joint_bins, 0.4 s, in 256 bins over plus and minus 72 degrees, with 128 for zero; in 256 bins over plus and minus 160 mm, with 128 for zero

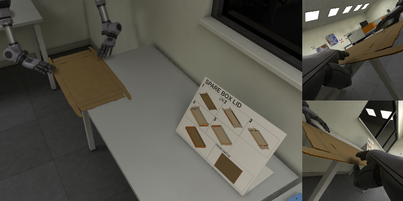R joints -55 12 82 -49 50 33, 62 -192 723, 30 38 -87, 67 57 48, 45, tips 24 76 100, 29 133 108, 5 140 114, -19 134 108, -43 116 93. L joints -55 12 82 -48 50 32, 62 195 722, 30 -38 -87, -67 57 -48, 45, tips 24 -76 100, 29 -133 108, 5 -139 114, -19 -133 108, -43 -115 93. Torso joints 499. Camera 1669 -353 1786, -66 37 -66, 49 87 0

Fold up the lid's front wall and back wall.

137 127 114 124 144 125 120 128 128 128 128 128 128 128 128 128 128 128 128 128 128 128 138 127 114 123 144 126 119 128 128 128 128 128 128 128 128 128 128 128 128 128 128 128 128
